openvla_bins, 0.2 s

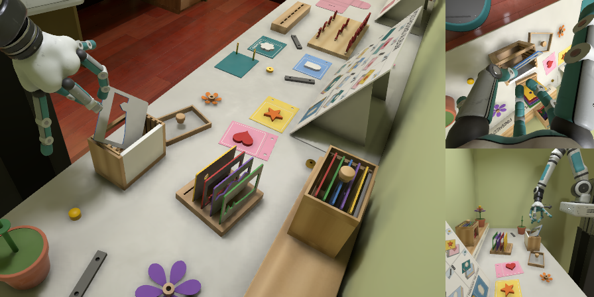R -242 -91 622, 28 40 87, 94 8 -34, 24, tips 0 -20 147, 113 -36 129, 12 16 147, -12 16 147, -111 -36 131. Camera 593, 10 -70 -70

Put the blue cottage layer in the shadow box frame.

125 132 131 141 128 117 38 128 128 128 128 128 128 128 128 128 128 128 128 128 128 128
